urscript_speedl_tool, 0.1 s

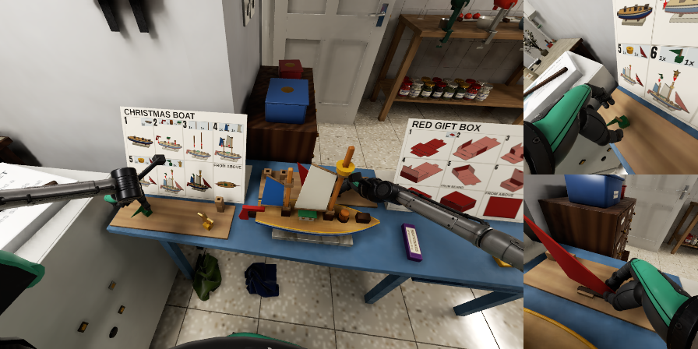R 224 585 478, -52 84 15, 10 -11 99, 0, tips 15 38 124, 24 51 126, 6 51 125, -10 40 61, -21 40 55. L -384 556 405, 0 99 11, 86 6 -52, 53, tips 15 -13 125, 23 -80 126, 6 -81 126, -10 -40 66, -21 -39 59. Base. Head 12 45. Camera 633, 0 73 68, 100 1 0

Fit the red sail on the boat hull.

speedl(in_tool([0.033, -0.001, -0.072, 0.00, 0.00, 0.00]), a=5) # right
rq_move(255) # right
set_thumb([0.000, 0.000, 0.000]) # right
set_index([0.000, 0.000, 0.000]) # right
set_middle([0.000, 0.000, 0.000]) # right
set_ring([0.000, 0.000, 0.000]) # right
set_little([0.000, 0.000, 0.000]) # right
speedl(in_tool([0.000, 0.000, 0.000, 0.00, 0.00, 0.00]), a=5) # left
rq_move(114) # left
set_thumb([0.000, 0.000, 0.000]) # left
set_index([0.000, 0.000, 0.000]) # left
set_middle([0.000, 0.000, 0.000]) # left
set_ring([0.000, 0.000, 0.000]) # left
set_little([0.000, 0.000, 0.000]) # left
set_base([0.000, 0.000, 0.00])
set_head([0.00, 0.00])
